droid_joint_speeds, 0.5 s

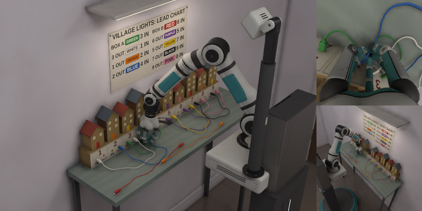R joints -19 29 111 -3 34 -52, 552 165 889, 10 0 -99, 29 96 3, 17, tips 0 -16 147, 15 -5 147, 9 13 147, -9 15 147, -16 -7 147. Torso joints 667. Base. Camera -800 1597 2229, 58 -64 -50, -74 -67 1

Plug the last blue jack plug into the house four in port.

[0.01, 0.02, -0.03, 0.00, 0.01, -0.01, 0.91, 0.000, 0.000, 0.000, 0.000, 0.000, 0.000, 0.000, 0.000, 0.000, 0.000, -0.002, -0.002, 0.002, 0.004, -0.002, 0.000, 0.000, 0.000, 0.000]
